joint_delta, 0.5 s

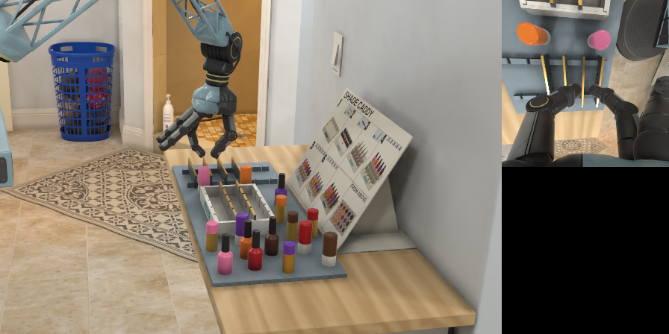R joints 23 47 48 104 -39 54 -128, 677 135 99, -10 1 -99, -98 15 10, 13, tips 0 -19 176, 30 122 159, 0 17 178, -30 123 159. Torso joints 547. Camera 105 -1649 738, 34 88 -34, 94 -35 4

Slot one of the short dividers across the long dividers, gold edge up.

R486514492497493484512499t500500500i500504496m500500500r500502498
